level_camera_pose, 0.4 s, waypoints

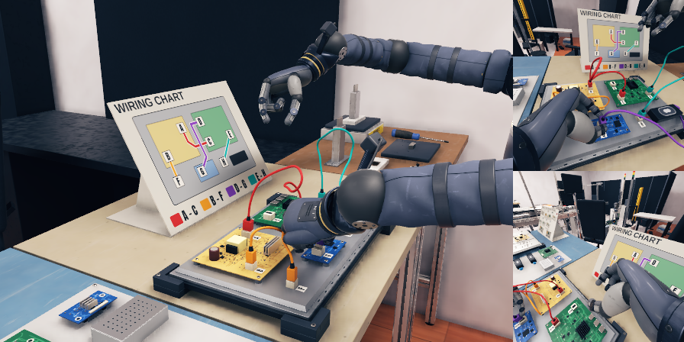R 43 195 967, -10 79 -60, -99 -9 5, 17, tips 15 24 125, 15 69 126, 7 43 74, -10 40 66, -21 40 59. L 103 344 714, 28 75 60, 89 3 -46, 4, tips 14 -32 124, 16 -59 126, 7 -45 63, -10 -43 56, -22 -42 51. Camera 425, 0 31 95, 100 0 0
R511549492490579440401491505017t500500500i500500500m500500500r500500500l500500500 L526586428528575560589503454004t500500500i500500500m500500500r500500500l500500500

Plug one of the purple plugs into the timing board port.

Rt501500500i501500500 L526586428529575560589503454000t502487496i502514495l501501501
